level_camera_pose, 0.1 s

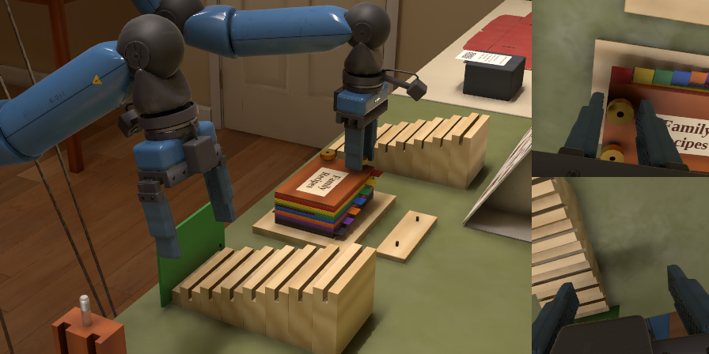R -87 482 842, 20 97 -14, -58 0 -82, 94. L 152 564 1224, 0 100 0, -53 0 -85, 35. Base. Camera 1476, 0 44 90, 100 1 0
R478621460520597486442500418094 L538641556500600500447500415035 B500500500

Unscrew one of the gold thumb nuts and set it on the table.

L538641556500600500413500450035
